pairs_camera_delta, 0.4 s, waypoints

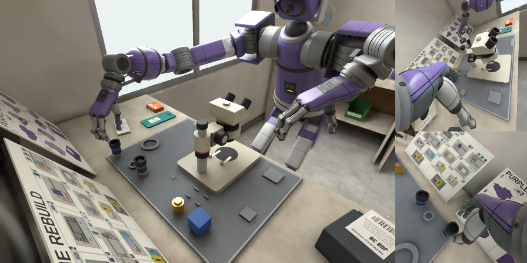R -286 1 726, 1 84 55, -40 51 -77, 51, tips 15 14 124, 24 79 125, 6 80 125, -10 41 66. L 257 -1 523, 1 83 55, 100 -1 0, 96, tips 15 16 121, 21 -110 122, 4 -110 123, -13 -111 119. Base. Camera 514, -1 -83 -55

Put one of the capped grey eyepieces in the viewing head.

R: position x=+0 y=+0 z=+0 grip=+1 thumb thumb_x=+0 thumb_y=-1 thumb_z=+0 middle middle_x=+0 middle_y=+0 middle_z=+0 ring ring_x=+0 ring_y=+0 ring_z=-1 | L: position x=+12 y=+14 z=-5 rotation rx=+0.0 ry=-3.0 rz=-1.8 grip=-1 thumb thumb_x=+0 thumb_y=+0 thumb_z=+0 middle middle_x=+0 middle_y=+0 middle_z=+0 ring ring_x=+0 ring_y=+0 ring_z=+0 | base forward=+0 left=+0 turn_left=+0.0
